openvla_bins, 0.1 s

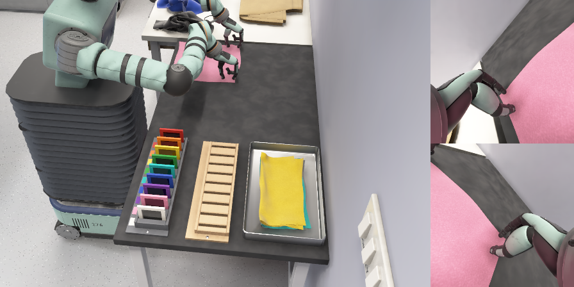R 48 -242 1628, 0 71 70, 100 6 -7, 14, tips 12 20 105, 12 58 106, 5 36 63. L 75 -388 1778, 1 72 69, -99 -7 8, 17, tips 12 -17 105, 13 -56 106, 5 -37 62. Base. Camera 973, 0 -72 -70

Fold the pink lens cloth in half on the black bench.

128 128 128 128 128 128 1 128 132 127 129 125 127 128 128 126 128 128 128 128 128 128 39 128 128 128 128 129 128 128 128 128 128 128 128
